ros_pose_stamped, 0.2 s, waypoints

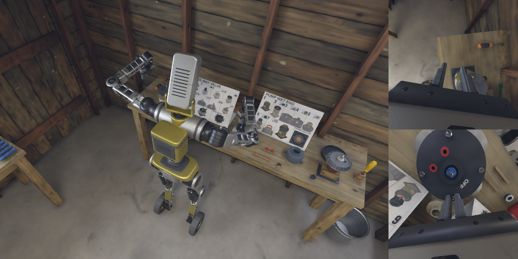R 520 -231 114, 0 0 -100, -83 56 0, 9. L 380 531 313, 12 36 -93, 95 -32 0, 32. Base. Camera -701 -493 1352, 58 32 -75, 50 -86 2
right_pose: {position: {x: 0.5195, y: -0.2308, z: 0.1144}, orientation: {x: -0.470, y: 0.883, z: 0.002, w: 0.001}}
right_gripper: {position: 0.0090}
left_pose: {position: {x: 0.3802, y: 0.5310, z: 0.3133}, orientation: {x: -0.797, y: -0.573, z: -0.155, w: 0.112}}
left_gripper: {position: 0.0319}
base: {forward: 0.0000, left: 0.0000, turn_left: 0.000}

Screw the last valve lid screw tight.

right_pose: {position: {x: 0.5190, y: -0.2301, z: 0.1134}, orientation: {x: -0.603, y: 0.798, z: 0.002, w: 0.001}}
right_gripper: {position: 0.0190}
